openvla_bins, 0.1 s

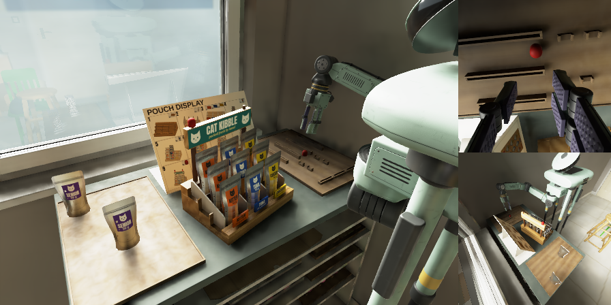R 319 -103 1134, -18 91 37, 45 41 -79, 38. Base. Camera 585, 0 -88 -48

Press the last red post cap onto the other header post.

129 140 135 128 118 125 81 128 128 128
